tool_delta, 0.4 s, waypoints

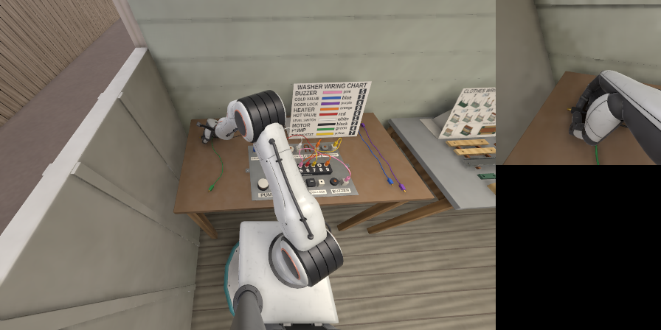R -268 752 698, -56 83 -1, -3 -1 100, 1, tips 25 48 154, 26 79 157, 9 62 105, -14 57 93, -30 56 84. Base. Head 0 56. Camera 751, 0 83 55, 100 0 0

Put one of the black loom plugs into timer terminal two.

R513499481500500500499t502521490i504480488m500500491r500500493l501502493 B500500500
